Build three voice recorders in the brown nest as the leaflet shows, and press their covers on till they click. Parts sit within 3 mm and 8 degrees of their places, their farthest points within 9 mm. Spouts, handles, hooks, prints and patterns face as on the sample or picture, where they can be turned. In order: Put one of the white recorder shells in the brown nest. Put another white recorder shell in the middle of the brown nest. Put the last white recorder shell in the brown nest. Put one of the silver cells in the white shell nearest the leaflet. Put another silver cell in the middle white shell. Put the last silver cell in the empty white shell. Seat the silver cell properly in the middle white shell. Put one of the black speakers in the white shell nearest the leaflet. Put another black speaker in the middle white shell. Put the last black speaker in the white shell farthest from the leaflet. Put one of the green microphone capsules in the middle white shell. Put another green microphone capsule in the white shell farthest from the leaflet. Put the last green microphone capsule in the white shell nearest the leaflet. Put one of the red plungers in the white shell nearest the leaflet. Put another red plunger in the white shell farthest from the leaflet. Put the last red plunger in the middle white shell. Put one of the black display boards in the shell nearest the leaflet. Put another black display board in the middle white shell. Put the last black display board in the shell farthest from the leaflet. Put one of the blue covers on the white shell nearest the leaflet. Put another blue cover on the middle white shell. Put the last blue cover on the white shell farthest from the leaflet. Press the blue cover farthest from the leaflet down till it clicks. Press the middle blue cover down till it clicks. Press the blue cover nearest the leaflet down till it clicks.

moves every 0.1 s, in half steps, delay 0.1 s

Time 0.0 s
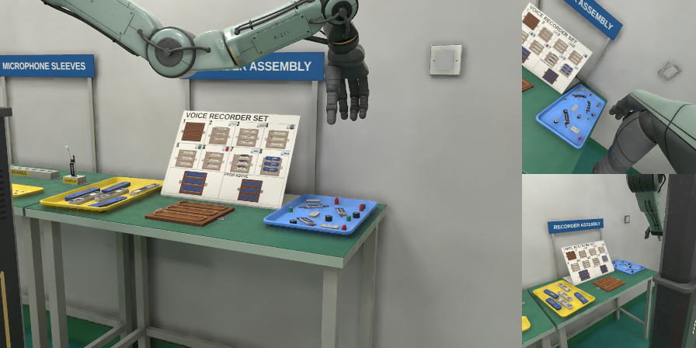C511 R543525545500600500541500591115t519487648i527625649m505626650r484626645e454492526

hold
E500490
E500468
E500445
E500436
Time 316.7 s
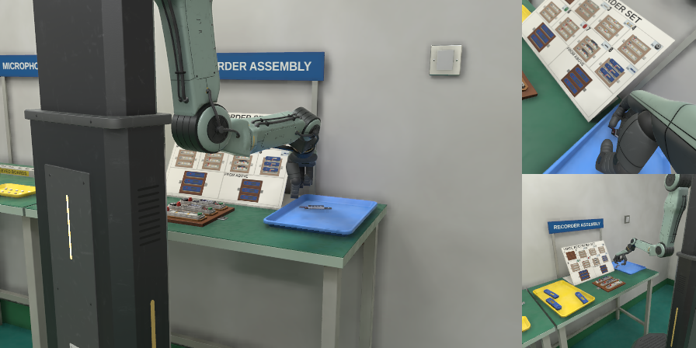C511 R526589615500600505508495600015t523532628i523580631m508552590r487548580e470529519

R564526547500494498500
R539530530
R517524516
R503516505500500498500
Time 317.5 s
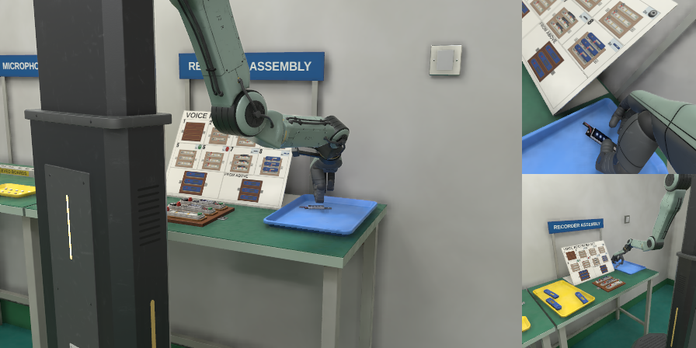C511 R542596626500600505503495600015t523532628i523580631m508552590r487548580e486523533

hold
R498508500
R498516500
R500524500
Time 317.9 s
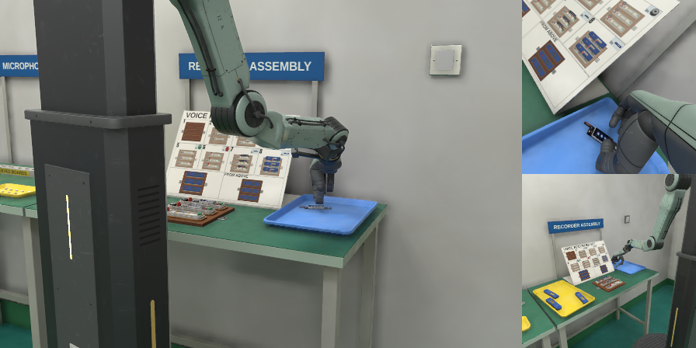C511 R542597626500600505503495600015t523532628i523580631m508552590r487548580e486523533

R500530500
R500524500
R500512500
R500504500
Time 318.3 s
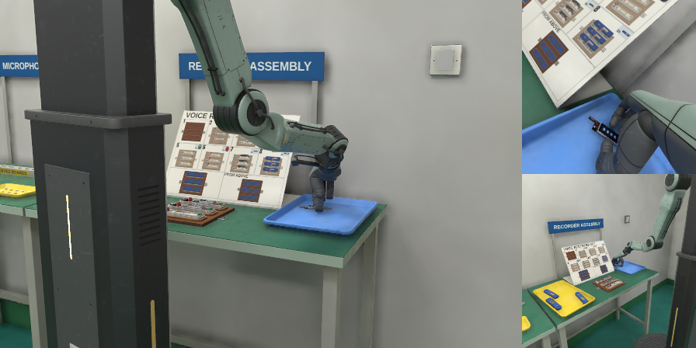C511 R542602626500600505503495600014t523532628i523580631m508552590r487548580e487523534

Rt499500501
hold
Rt499501501i500498500
Rt499504501i500495500
hold
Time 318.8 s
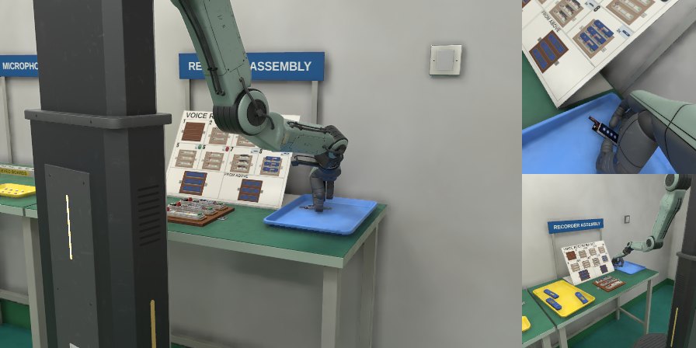C511 R542602626500600505503495600013t522533628i523579631m508552590r487548580e487523535

R500504500502500500500t500504500i501495500
Ri500495500
Ri500495500
Rt500497501i500499500
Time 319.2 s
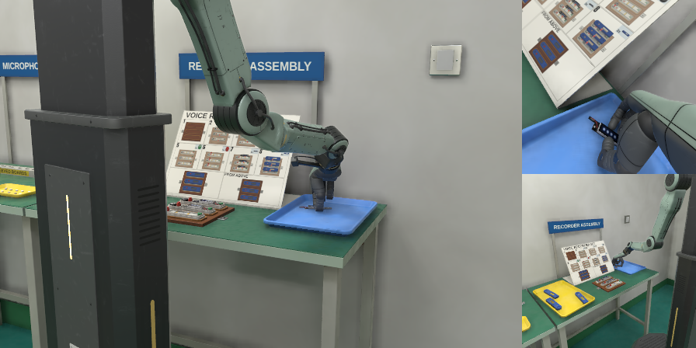C511 R542602626500600506504494600006t522537628i524573631m508552590r487548580e487523534

Rt501500500i500499499m500500499r500500499
Rt500501499i500498498m500499496r500500496
hold
Rt500503500i500497499m500500496r500500496
Rt500502500m500500496r500500497
